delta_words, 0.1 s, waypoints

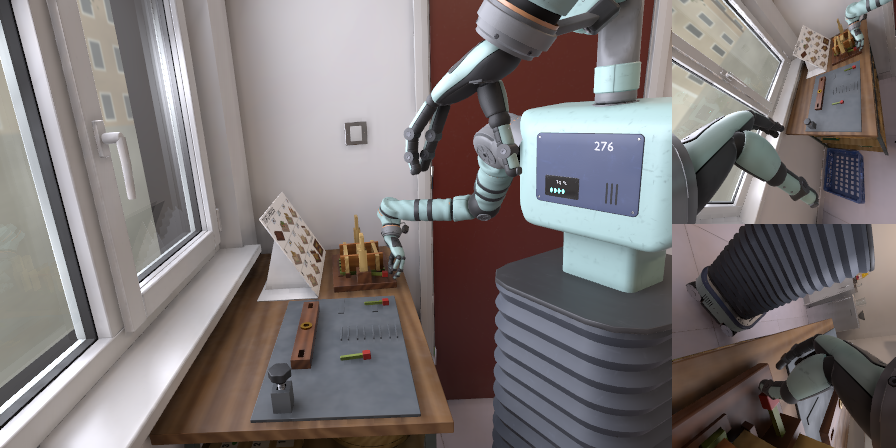R 134 509 1214, -34 94 0, 32 12 -94, 9, tips 23 22 104, 18 58 105, 5 29 64. L 123 63 418, 0 100 0, 72 0 -70, 81, tips 13 10 103, 18 -89 104, 3 -90 105. Base. Camera 557, -2 27 96, 100 8 0

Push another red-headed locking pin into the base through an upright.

R left 3 near 2 tipaway 0 open 1t500500500i500500500m500500501 L right 0 B500500500
